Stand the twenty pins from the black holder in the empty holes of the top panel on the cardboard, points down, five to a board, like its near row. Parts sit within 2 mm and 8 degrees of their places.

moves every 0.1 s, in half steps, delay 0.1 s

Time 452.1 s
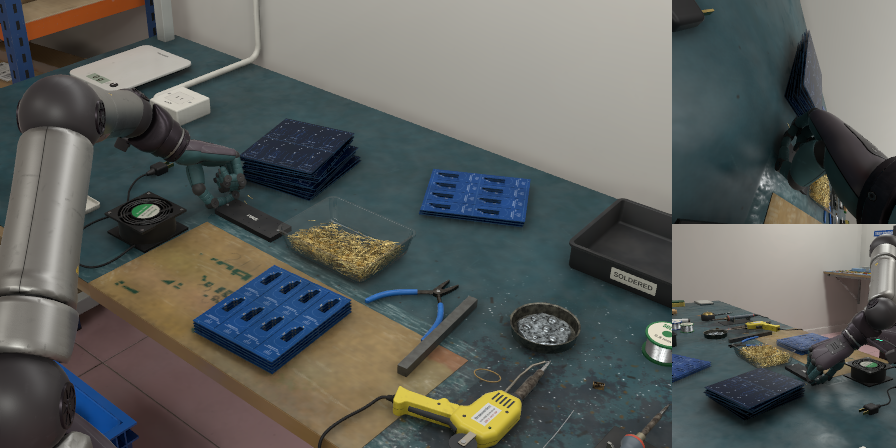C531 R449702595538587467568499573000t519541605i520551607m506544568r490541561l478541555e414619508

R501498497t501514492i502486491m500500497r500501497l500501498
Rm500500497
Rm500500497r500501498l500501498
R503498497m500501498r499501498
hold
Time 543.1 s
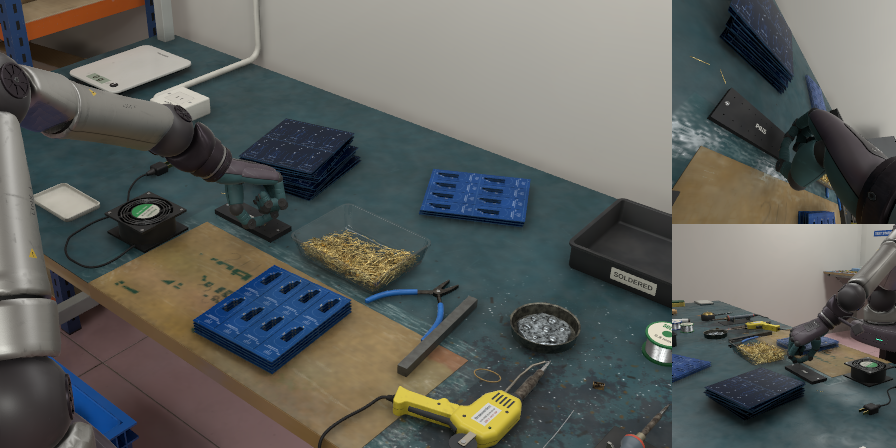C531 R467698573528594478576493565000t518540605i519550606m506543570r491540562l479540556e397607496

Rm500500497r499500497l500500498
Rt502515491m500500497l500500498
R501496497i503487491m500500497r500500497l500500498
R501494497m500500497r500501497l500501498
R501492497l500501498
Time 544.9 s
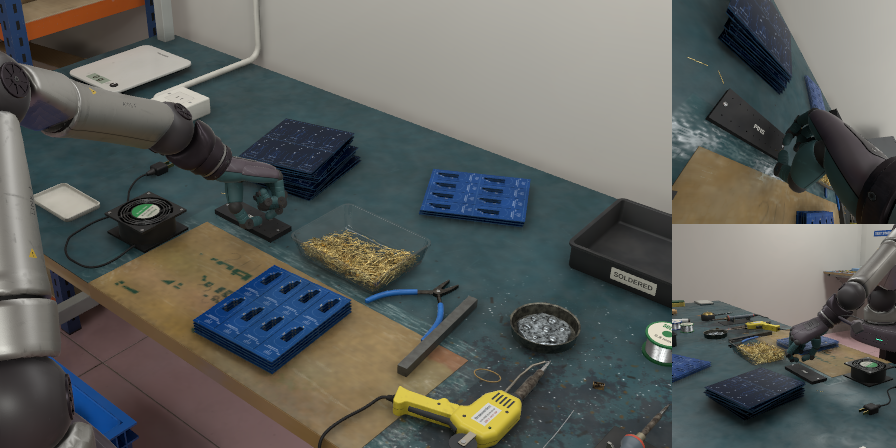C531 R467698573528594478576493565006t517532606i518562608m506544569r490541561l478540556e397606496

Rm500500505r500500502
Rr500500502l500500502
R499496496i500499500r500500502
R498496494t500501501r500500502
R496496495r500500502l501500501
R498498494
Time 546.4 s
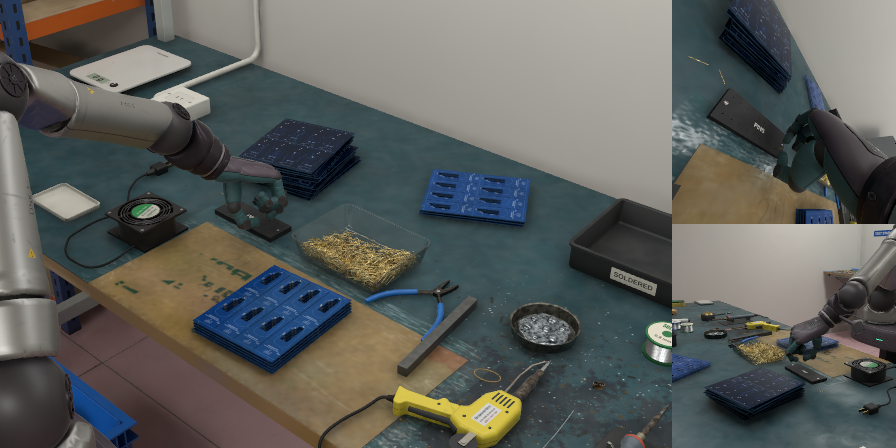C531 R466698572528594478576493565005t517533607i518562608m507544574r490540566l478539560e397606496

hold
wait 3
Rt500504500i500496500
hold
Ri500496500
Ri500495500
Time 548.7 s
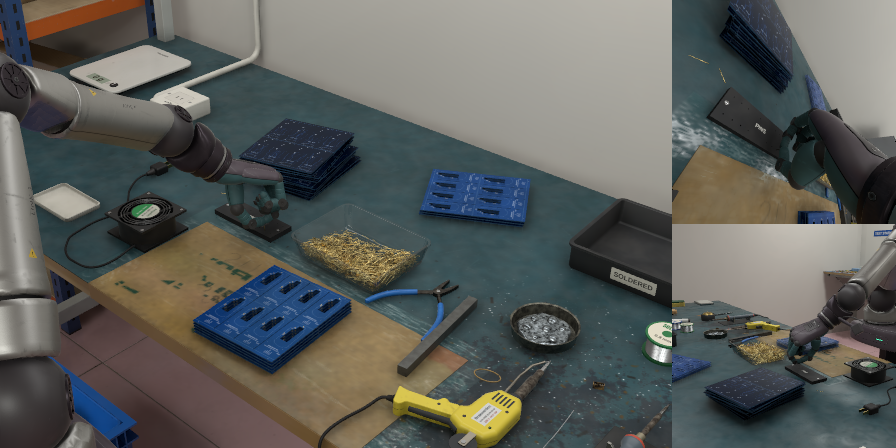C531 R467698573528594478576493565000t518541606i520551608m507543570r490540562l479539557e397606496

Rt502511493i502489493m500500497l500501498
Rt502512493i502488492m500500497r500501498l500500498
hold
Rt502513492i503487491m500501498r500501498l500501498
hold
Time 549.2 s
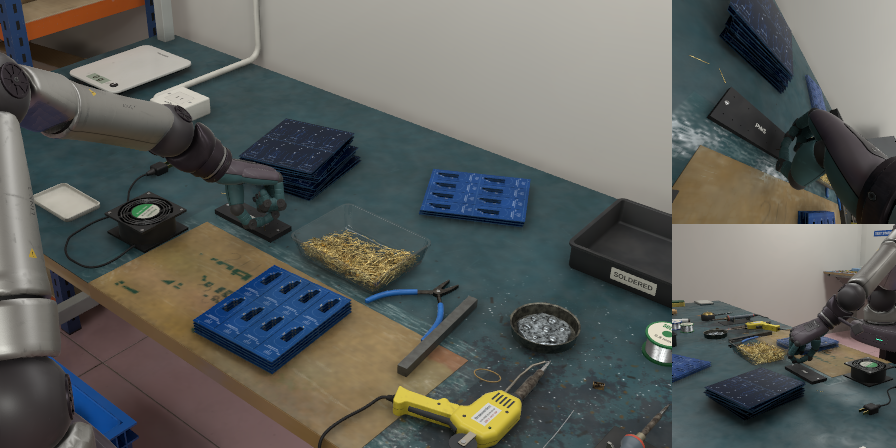C531 R467698573528594478576493565000t517541606i519551608m507545565r490542558l478541552e397606496

Rt502514491i503486490m500501498r499501498
hold
Rt503515490m500500498l500500499
hold
Ri503485489r500501499
R501494497
R501492497
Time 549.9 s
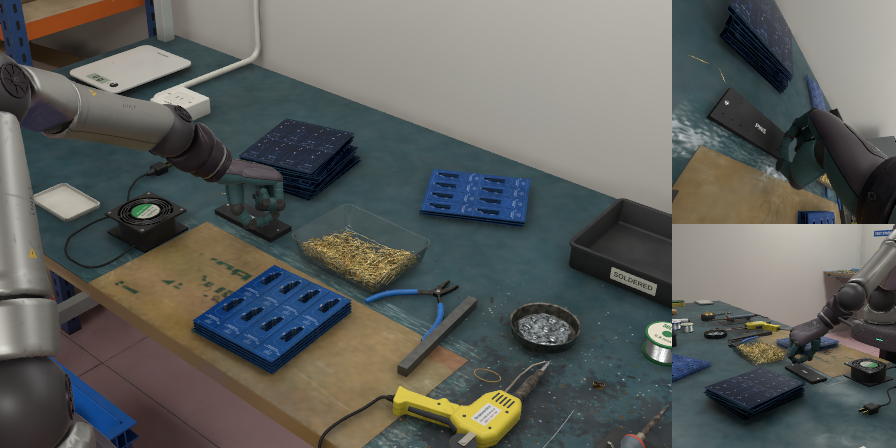C531 R467698573528594478576493565000t517541606i519551608m507545563r490543556l478541551e397606496

hold
R499494498
hold
hold
hold
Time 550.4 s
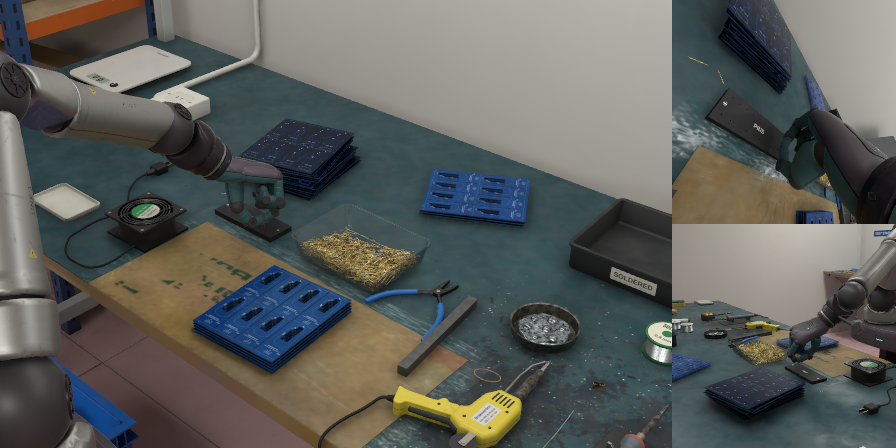C531 R467697573528594478576493565000t517541606i519551608m507545563r490543556l478541551e397606496

R501496497
R501494497
R501492497
R499490498
R499488498
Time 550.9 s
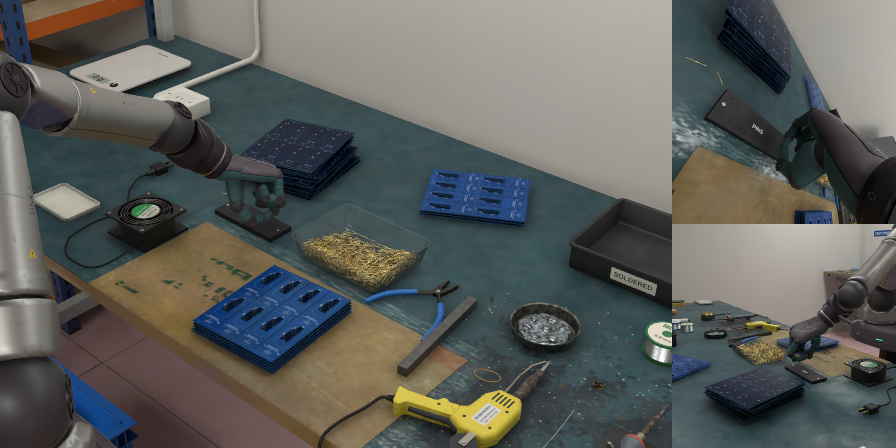C531 R467697572528594478576493565000t517541606i519551608m507545563r490543556l478541551e397606495

R499484498
R500478496
R502472493
R503458480501498502500
R505448464499498503500
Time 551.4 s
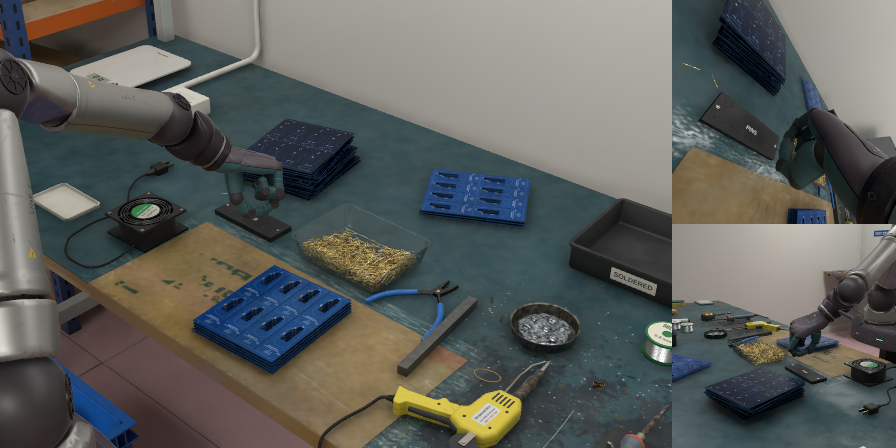C531 R467692572527594478576493565000t517541606i519551608m507545563r490543556l478541551e398603492

R508446431499498503500
R512456403499498503500
R513478384499498503500
R516500380497496503500
R513524394
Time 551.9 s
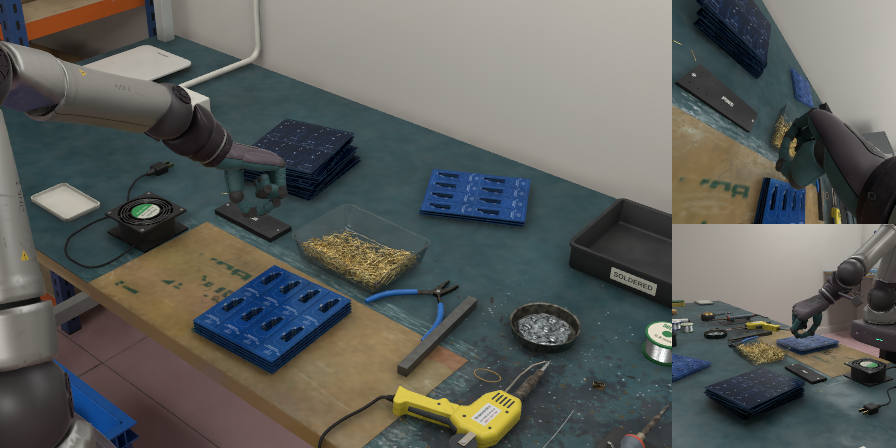C531 R469684552526594478575495566000t517541606i519551608m507545563r490543556l478541551e399591476

R511536417
R506538448
R502532471
R502518489
R500508494
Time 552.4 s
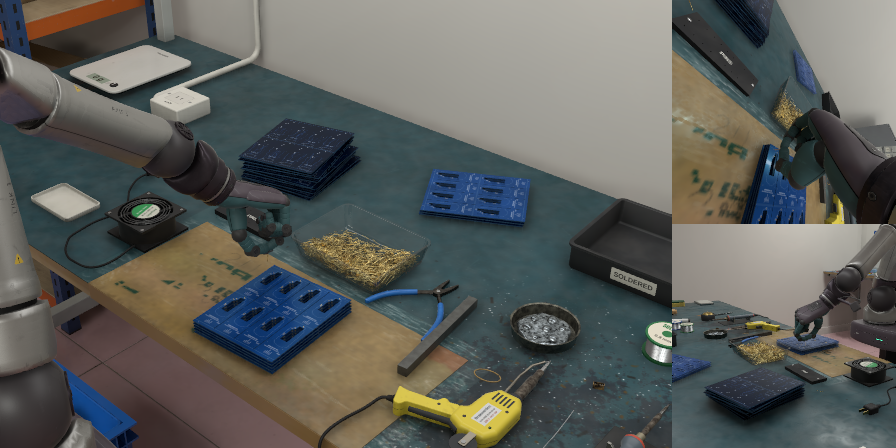C531 R471692541526594477574496567000t518541606i519551608m507545563r490543556l478541551e398590473

R501500497500498500500
hold
hold
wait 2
R502500493494500496500
R502500489488500492500
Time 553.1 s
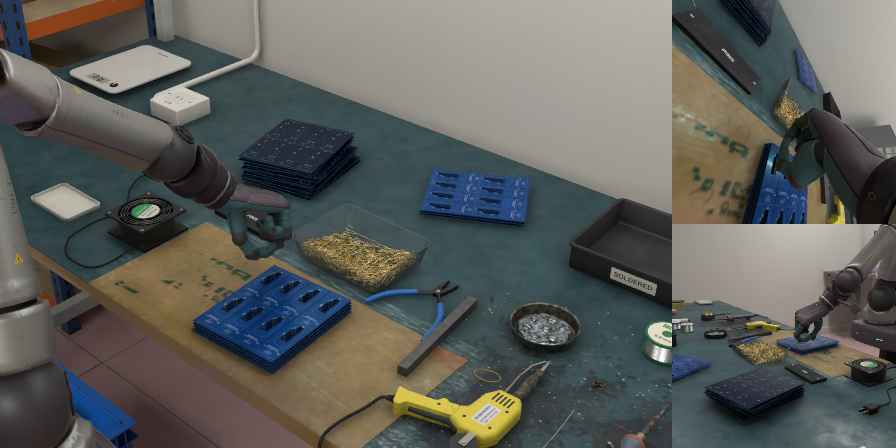C531 R471692541526594477574496568000t518541606i519551608m507545563r490543556l478541551e398590473

R503502486483500489500
R503502486485500489500
R504502488
R503504490
hold
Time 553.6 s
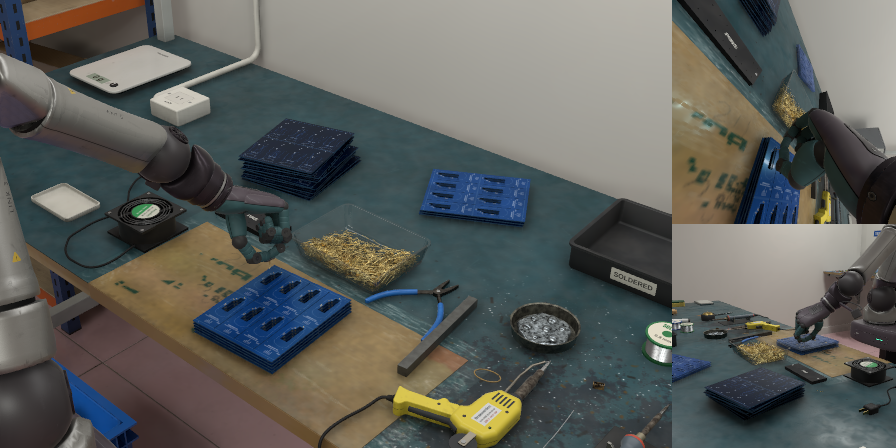C531 R472692538532589469573498568000t518541606i519551608m507545563r490543556l478541551e396592476

R499504498
R499504498
hold
R499502498
hold
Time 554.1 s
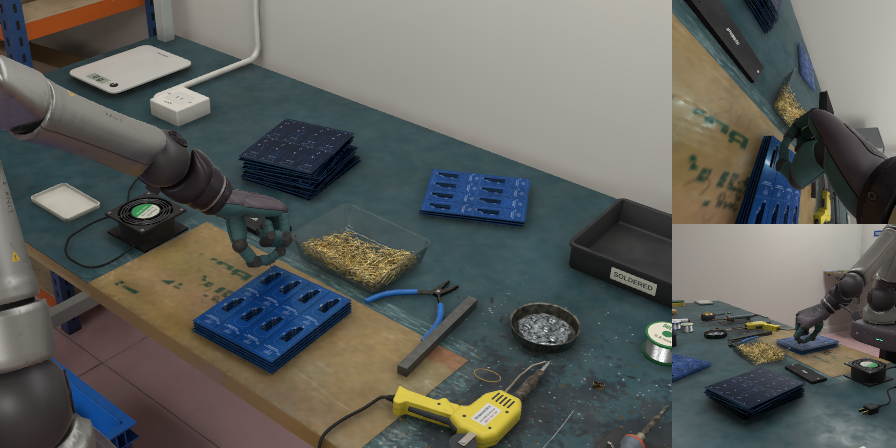C531 R472693538532589468573498568000t517541606i519551608m507545563r490543556l478541551e395592476

hold
hold
R501500497
hold
hold
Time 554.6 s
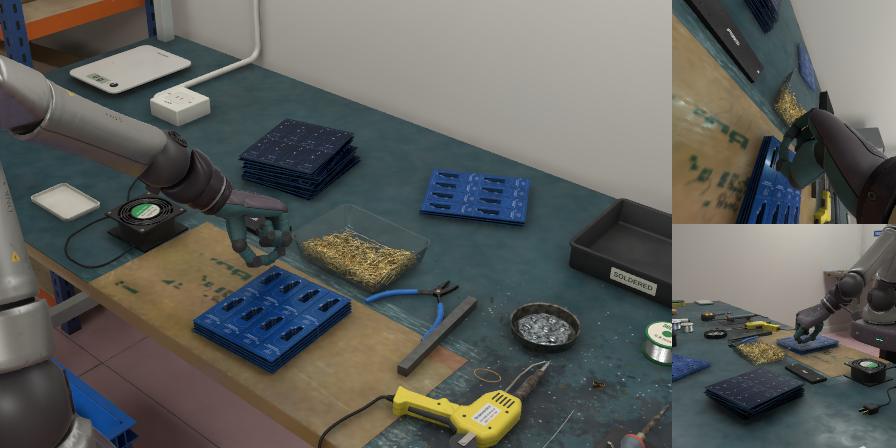C531 R472693538532589469573498568000t517541606i519551608m507545563r490543556l478541551e395592476

R501498497
R501496497
hold
hold
R499500498
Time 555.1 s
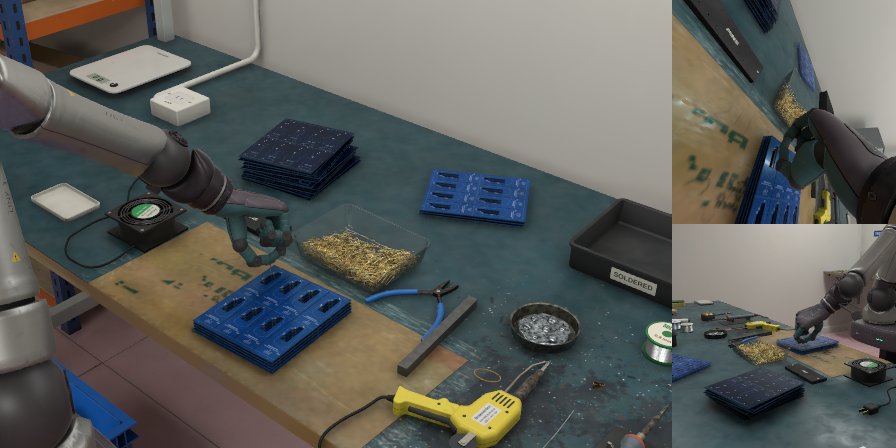C531 R472693538532589468573498568000t517541606i519551608m507545563r490543556l478541551e396592476

R499502498
hold
hold
hold
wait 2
R501498497
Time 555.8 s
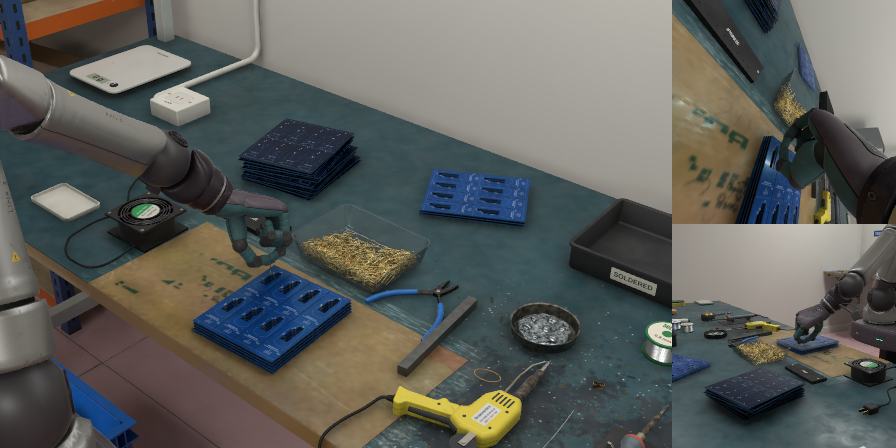C531 R472693538532589469573498568000t517541606i519551608m507545563r490543556l478541551e396592476

R501496497
hold
hold
R501500497
R501502497
hold
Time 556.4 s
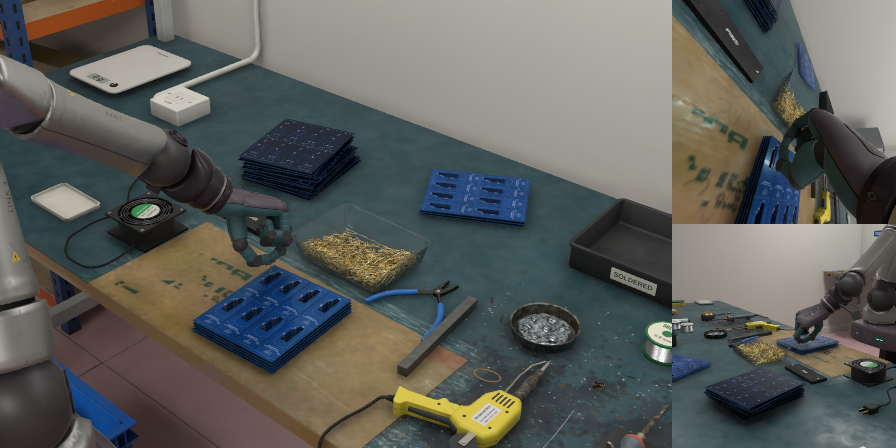C531 R472693538532589468573498568000t517541606i519551608m507545563r490543556l478541551e396592476

hold
Rt503515491i503485488
hold
hold
R501502497
R501504497
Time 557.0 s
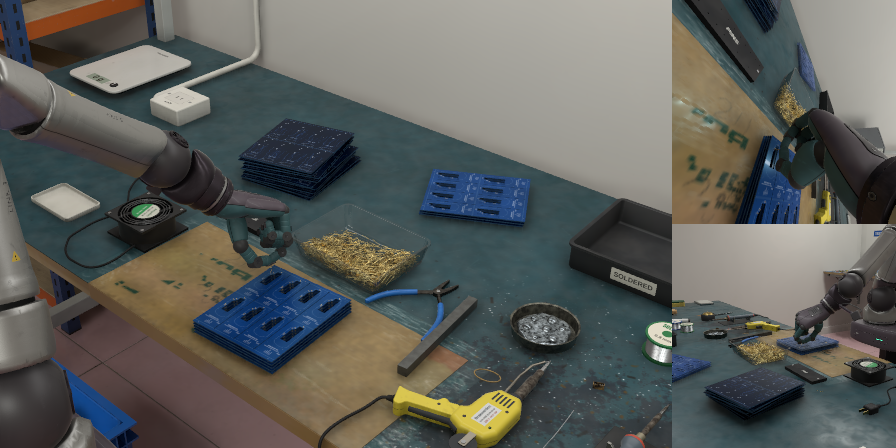C531 R472693538532589469573498568000t518541606i519551608m507545563r490543556l478541551e396592477

R501506497
R499506498
hold
hold
hold
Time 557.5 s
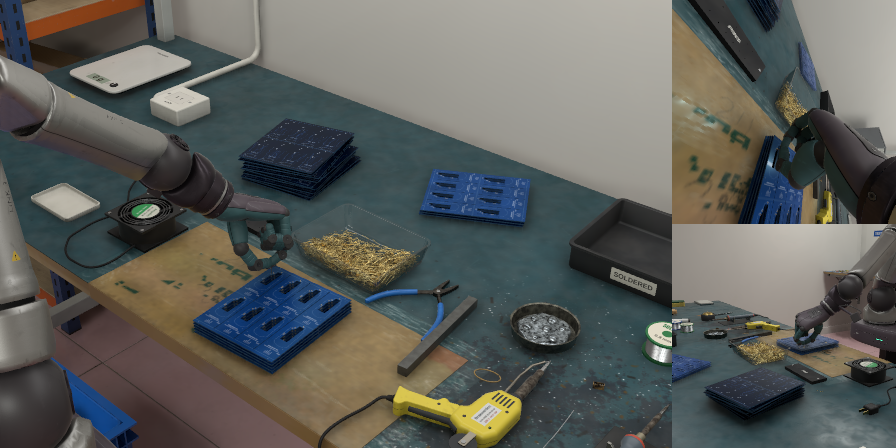C531 R472695538532589469573498568000t518541606i519551608m507545563r490543556l478541551e395593478

hold
R501498497
hold
hold
Rt502508496i502492495
Rt500501500i500499500
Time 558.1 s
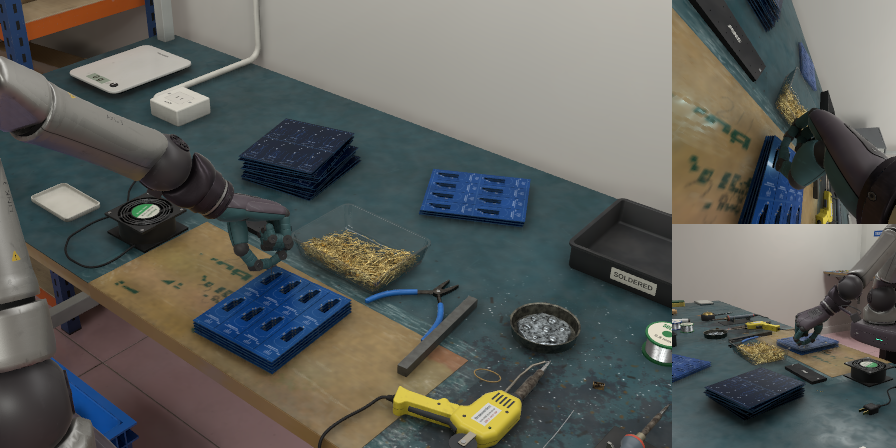C531 R472695538532589468573498568000t517541607i519551608m507545563r490543556l478541551e395593478

R499500498t500498500i500502500
Rt500495500i500505500
Rt500491500i499510500m500500502r500499502l500500502
Rt500494500i499508500m500499506r500498504l500499504
Rr500499503l500499503
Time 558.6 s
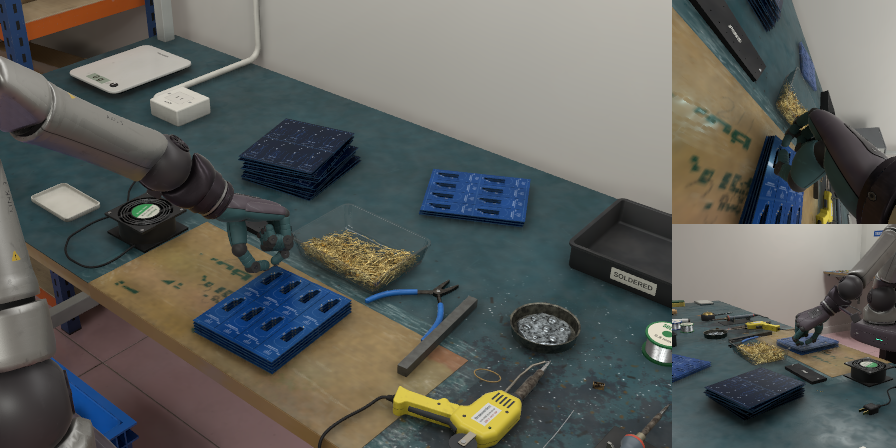C531 R472695538532589469573498568004t517533607i518560608m507544565r490542558l478541553e395593478

Rm499500506r500499506l501498504
Rm499500506r500499505
Rr500499505l501499504
R501496497r500500502l501500502
R501490497r500500501
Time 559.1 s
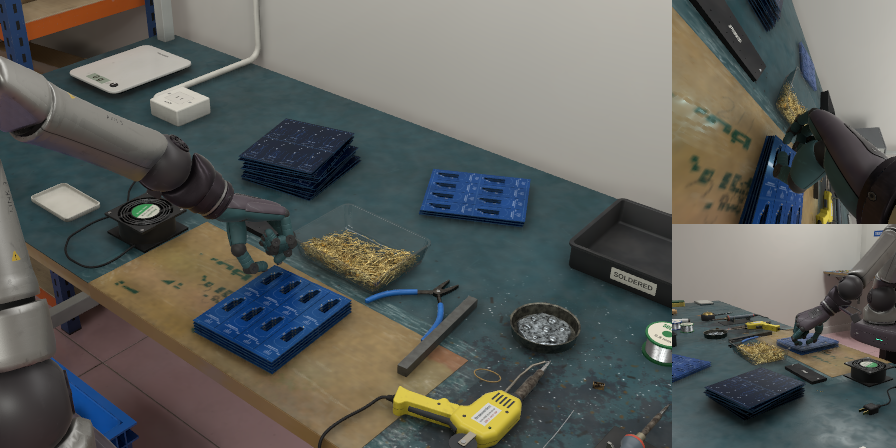C531 R472695538532589468573498568005t517533607i518561608m506543573r490540565l479539559e395593478

R499480498501502502500r500500501l500500501
R499468503503504503500l500500501
R496456517508508505500
R488448537513512506500
R479446564518518508500m500500501
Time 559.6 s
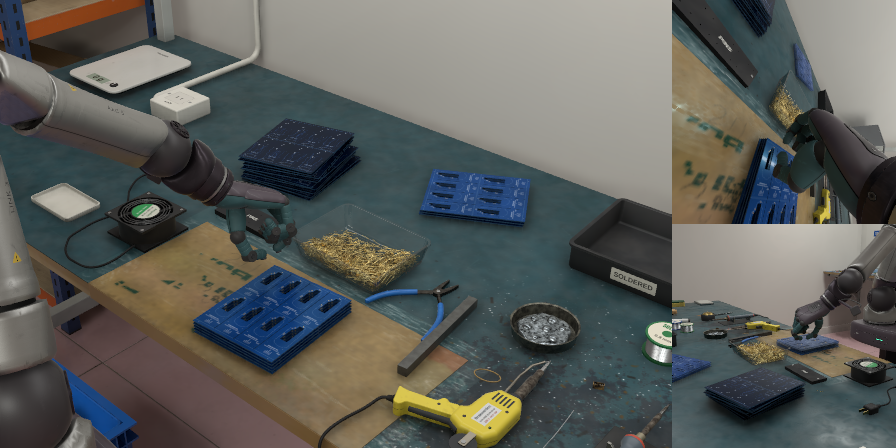C531 R471688541529591471576497565005t517533607i518561608m506543574r490540566l478539560e397591474

R471452591521522511500
R466464612525524514500
R463476621527524513500
R462490624527524513500
R459502623527524513500
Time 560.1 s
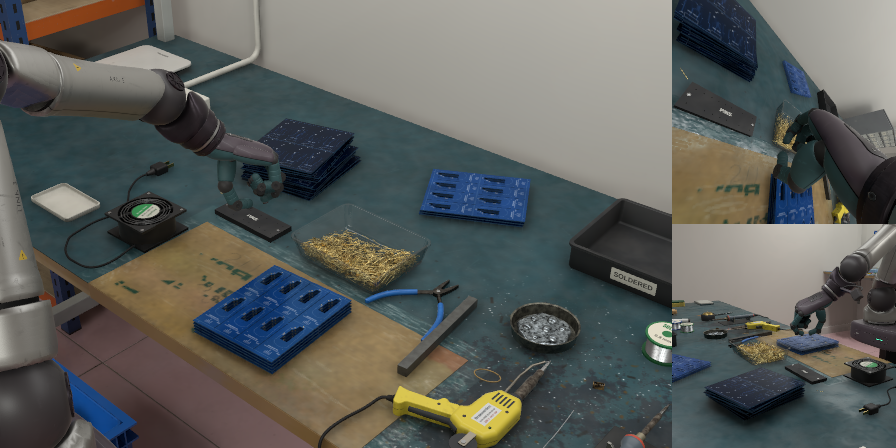C531 R463681568515598485588494548005t517533607i518561608m506543574r490540566l478539560e397596483

R461514622527524513500
R461526620527524515500
R463540615527524513500
R464556608527524513500
R471568591526522511500
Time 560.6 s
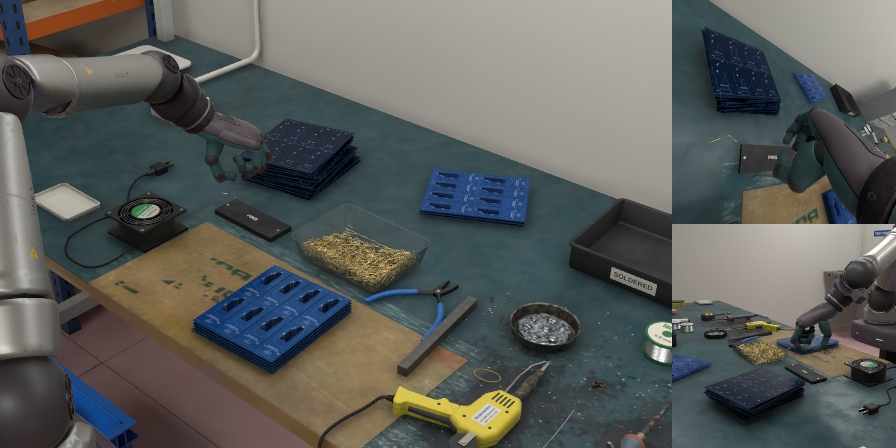C531 R455688592504600501595495532005t517533607i518561608m506543574r490540566l478539560e397611500

R478572564523518510500
R487564537518514508500
R494550517513510506500
R498532505508506505500
hold
